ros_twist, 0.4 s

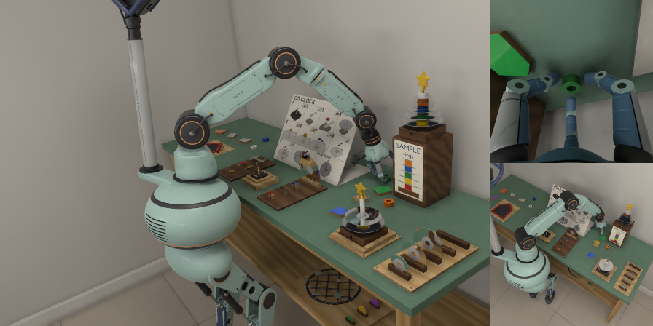R 479 -439 11, 23 -19 -95, 93 35 15, 45, tips 0 -30 146, 27 15 146, -27 16 146. Base. Camera -850 -1127 742, 62 68 -39, 68 -71 -15

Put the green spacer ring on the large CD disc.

twist: {linear: {x: 0.000, y: 0.001, z: -0.002}, angular: {x: 0.00, y: 0.01, z: 0.00}}
gripper: {position: 0.038}
thumb: {thumb_x: 0.000, thumb_y: 0.010, thumb_z: 0.001}
index: {index_x: -0.009, index_y: -0.005, index_z: 0.002}
middle: {middle_x: 0.009, middle_y: -0.005, middle_z: 0.000}
cmd_vel: {linear: {x: 0.000, y: 0.000}, angular: {z: 0.000}}
